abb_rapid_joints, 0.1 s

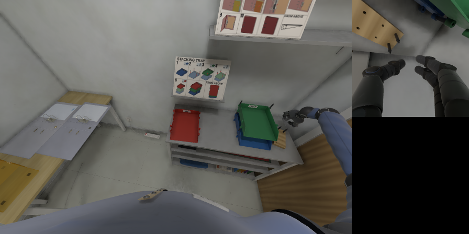R joints 33 53 -22 58 -44 -39 33, 891 -867 168, 46 -32 -83, 87 33 36, 24, tips 0 -24 176, 15 22 178, -15 22 178. Torso joints 929. Base. Camera 132 1 979, 62 10 -78, 15 -99 -1
MoveAbsJ [32.8,52.7,-21.9,58.0,-43.7,-38.5,32.8], vmax, fine, tool0;
g_MoveTo 23.9;
Set_thumb [0.0,-24.0,176.3];
Set_index [15.2,22.3,178.0];
Set_middle [-15.2,22.4,177.7];
Set_torso [928.7];
Set_base [0.0,0.0,0.0];

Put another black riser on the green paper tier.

MoveAbsJ [31.4,52.7,-22.1,55.7,-41.9,-37.6,32.1], vmax, fine, tool0;
g_MoveTo 24.2;
Set_thumb [0.0,-24.2,176.3];
Set_index [15.2,22.4,177.8];
Set_middle [-15.2,22.5,177.7];
